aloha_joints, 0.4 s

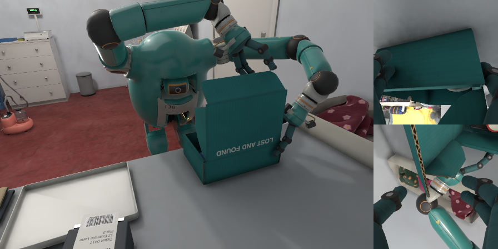R joints 138 41 -72 100 -99 69 89, 523 134 1069, 50 44 -74, -83 1 -55, 74, tips 0 -49 145, 12 43 147, -12 43 146. L joints 107 71 -84 82 -48 73 4, 546 182 836, -20 -52 -83, 93 -36 0, 116, tips 0 67 145, 12 -66 146, -12 -66 147. Torso joints 364. Base. Camera 1058 -284 1238, -84 29 -46, 34 94 -4
[1.873, 1.234, -1.460, 1.424, -0.840, 1.280, 0.075, 0.92, 0.000, 0.067, 0.145, 0.012, -0.066, 0.146, -0.012, -0.066, 0.147, 2.403, 0.721, -1.261, 1.743, -1.724, 1.210, 1.546, 0.59, 0.000, -0.049, 0.145, 0.012, 0.043, 0.147, -0.012, 0.043, 0.146, 0.364, 0.000, 0.000, 0.000]

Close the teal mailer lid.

[1.873, 1.235, -1.459, 1.426, -0.840, 1.279, 0.076, 0.91, 0.000, 0.065, 0.146, 0.012, -0.066, 0.146, -0.012, -0.066, 0.147, 2.416, 0.605, -1.154, 1.255, -1.304, 1.411, 1.242, 0.56, 0.000, -0.044, 0.145, 0.012, 0.043, 0.146, -0.012, 0.043, 0.146, 0.364, 0.000, 0.000, 0.000]
